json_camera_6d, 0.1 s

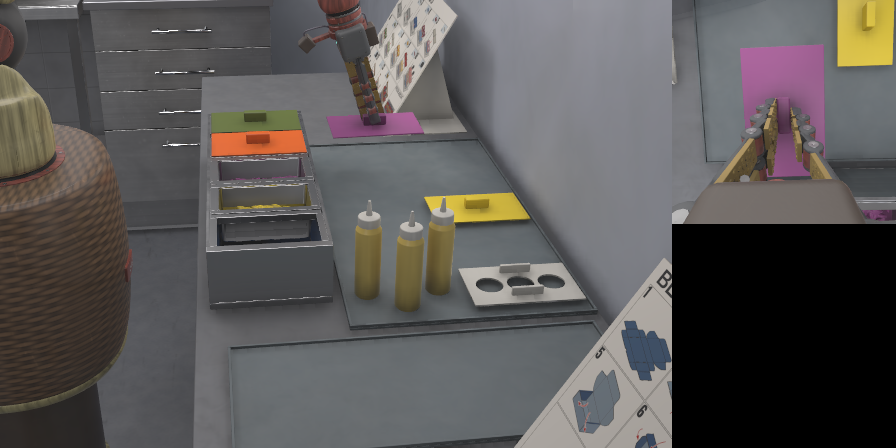R 68 -214 1682, 28 82 49, 14 48 -87, 15. Base. Camera 749, 1 -88 -47
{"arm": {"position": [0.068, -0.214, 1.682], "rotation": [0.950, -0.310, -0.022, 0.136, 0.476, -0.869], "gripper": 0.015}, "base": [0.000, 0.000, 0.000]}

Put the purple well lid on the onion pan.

{"arm": {"position": [0.024, -0.211, 1.642], "rotation": [0.953, -0.302, -0.017, 0.133, 0.471, -0.872], "gripper": 0.009}, "base": [0.000, 0.000, 0.000]}
